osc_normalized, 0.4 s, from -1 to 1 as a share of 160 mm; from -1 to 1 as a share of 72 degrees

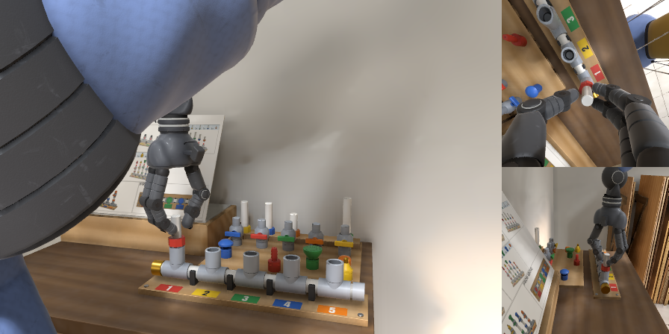R 536 43 956, 0 0 -100, -95 31 0, 22, tips 0 -23 176, 15 21 178, -15 21 178. Camera -35 -471 1168, 85 51 -14, 51 -86 -1

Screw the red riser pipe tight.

[0.002, 0.013, 0.003, -0.003, -0.005, 0.586, 0.72, 0.000, 0.000, 0.000, 0.000, 0.000, 0.000, 0.000, 0.000, 0.000]
